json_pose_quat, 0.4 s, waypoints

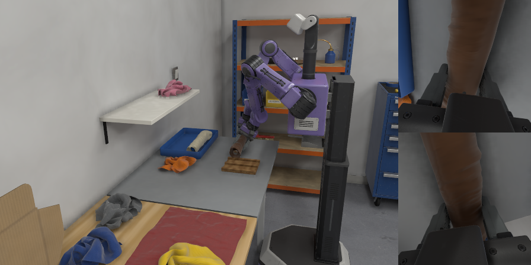R 400 -160 31, 21 0 -98, 98 0 21, 52. L 395 -21 36, 51 1 -86, -86 0 -51, 52. Base. Camera 57 1772 732, 29 -90 -32, -95 -30 -3
{"right": {"position": [0.400, -0.160, 0.031], "rotation": [0.074, 0.702, 0.704, 0.074], "gripper": 0.052}, "left": {"position": [0.395, -0.021, 0.036], "rotation": [0.189, -0.682, 0.682, -0.185], "gripper": 0.052}, "base": [0.000, 0.000, 0.000]}

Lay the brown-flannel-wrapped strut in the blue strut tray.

{"right": {"rotation": [0.075, 0.702, 0.704, 0.074], "gripper": 0.045}, "left": {"position": [0.393, -0.021, 0.040], "rotation": [0.188, -0.682, 0.681, -0.186], "gripper": 0.074}}
